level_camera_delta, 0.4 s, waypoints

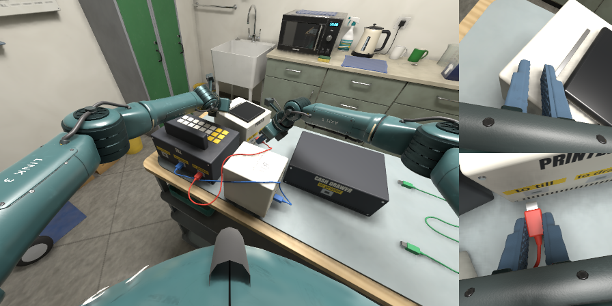R 125 452 531, -36 86 35, 69 -1 73, 17. L -33 386 656, 22 60 77, 96 0 -27, 14. Base. Head 0 45. Camera 540, 0 71 71, 100 0 0

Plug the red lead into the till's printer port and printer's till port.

R496530513501500501492 L500508500499500500500 B500500500
